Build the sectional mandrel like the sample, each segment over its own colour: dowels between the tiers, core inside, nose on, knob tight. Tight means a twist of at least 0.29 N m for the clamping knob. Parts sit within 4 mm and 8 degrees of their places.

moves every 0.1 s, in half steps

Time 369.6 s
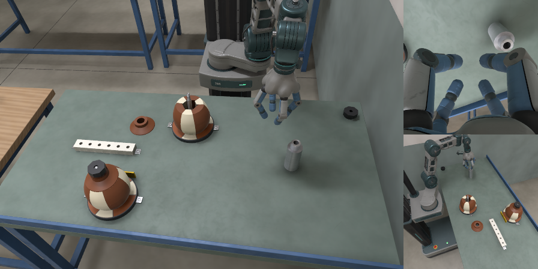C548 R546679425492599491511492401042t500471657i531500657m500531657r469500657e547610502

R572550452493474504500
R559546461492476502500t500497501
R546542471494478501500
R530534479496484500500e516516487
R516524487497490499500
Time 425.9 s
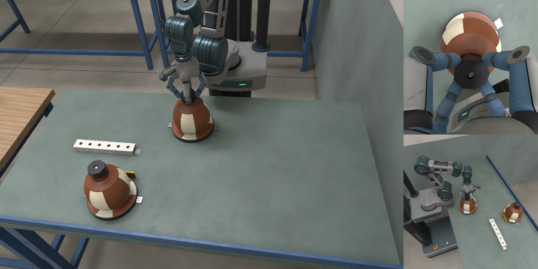C548 R472689470500600501505499600048t500466657i536500657m500533657r469500657e505609532

R500500496500562500500t500499500i501500500m500501500r499500500e530496479
R498500496500534500500t500497500i503500500m500503500r497500500
Rt500495500i505500500m500505500r495500500
Rt500493500i506500500m500508500r490500500
Rt500496501i503500500m500508500r491500500
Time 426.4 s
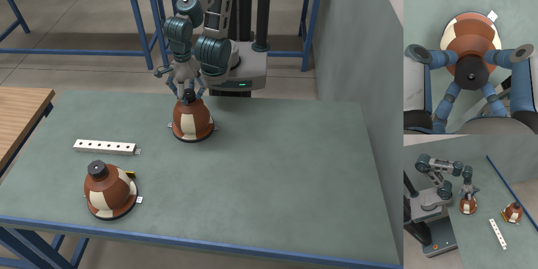C548 R472689470500600501527499596062t500459657i542500657m500540658r461500657e508609530

R502500499500496500500m500504500r494500500
R500500500500478500500r498500500e509500495
R500500500500454500500m500499500
R500500500500422500500t500499500
R498500501500398500500
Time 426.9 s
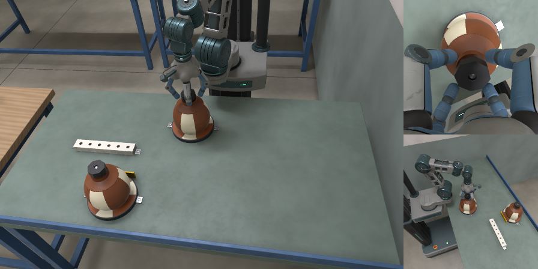C548 R472689470500600501483499599065t500458658i542500657m500542658r458500657e508609530

R498500501500388500500
R500498500500388500500
R500498500500392500500
R500500500500394500500e457500521
R500500500500392500500
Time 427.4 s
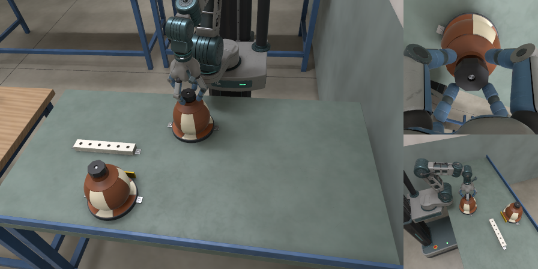C548 R472689470498600500407499537066t500458658i542500657m500542658r458500657e499610536

R498500501499390498500
R500500500499388498500
R499500498500386500500
R499500498500386500500
R500500500500386500500
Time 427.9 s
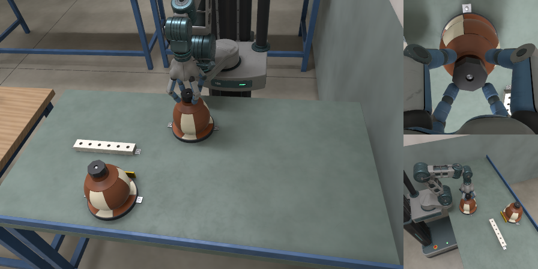C548 R472689470499600499422499438066t500458658i542500657m500542658r458500657e489609539

R500500500500386500500e462494505
R500500500500388500500
R500500500502388499500
R500500500500386500500
R500500500500386500500
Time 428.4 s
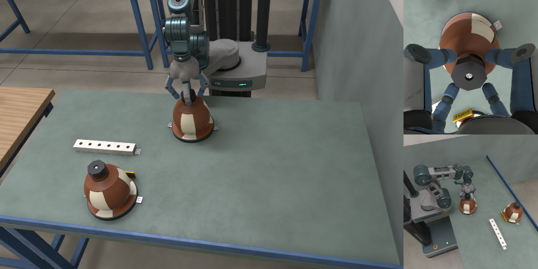C548 R472689470501600499516499401066t500458658i542500657m500542658r458500657e480608540

R500500500500386500500
R499500498500386500500
R499500498500388500500t500504500i497500500m500496500r503500500
R500500500500394500500t500505500i496500500m500495500r505500500
R500500500500404500500t500505500i496500500m500495500
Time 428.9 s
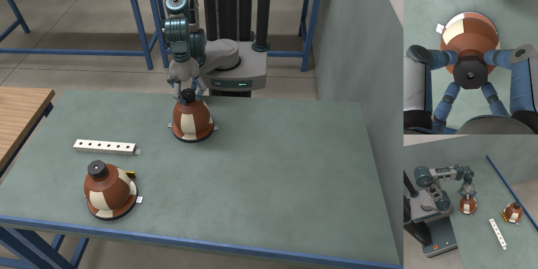C548 R472689470501600500592499462058t500461658i540500657m500539658r461500657e475606539

R500500500500436500500t500505500i496500500m500495500r505500500
Rt500505500i496500500m500495500r505500500
R500500500500496500500t500505500i496500500m500495500r505500500
Rt500500499i496500500m500495500r505500500
R500500500500502500500t500499499i501500500m500499499r505500500
